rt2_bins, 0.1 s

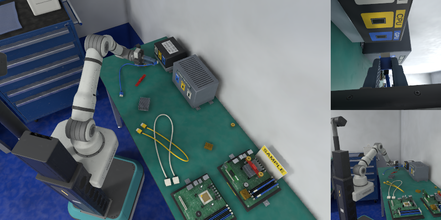R 628 -192 79, -13 -99 0, 3 -1 100, 19. Base. Camera -368 -507 1142, 53 12 -84, 25 -97 2

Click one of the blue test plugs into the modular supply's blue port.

0 129 128 127 128 128 128 254 128 128 128
